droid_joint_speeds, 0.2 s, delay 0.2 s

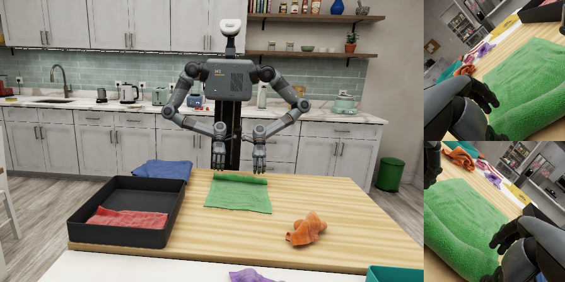R joints 14 32 -77 106 -26 -72 90, 399 -15 854, 13 0 -99, 99 1 13, 45, tips 16 16 124, 26 77 125, 6 78 125, -15 77 121. L joints 1 56 -63 114 -27 -54 91, 412 176 855, 15 2 -99, -99 -1 -15, 45, tips 16 -16 123, 26 -78 124, 6 -78 125, -15 -77 121. Torso joints 800. Base. Camera 1736 33 1388, -96 -7 -28, -8 100 3

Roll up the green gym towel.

[-0.03, -0.02, -0.06, -0.08, -0.21, 0.01, 0.12, 0.60, 0.003, 0.014, 0.000, 0.000, -0.005, 0.000, 0.000, 0.000, 0.000, -0.001, -0.007, 0.000, -0.10, -0.02, 0.03, -0.08, -0.29, 0.11, 0.18, 0.59, 0.003, -0.009, 0.000, 0.000, 0.000, 0.000, 0.000, 0.006, 0.000, -0.001, 0.008, 0.000, 0.000, 0.000, 0.000, 0.00]
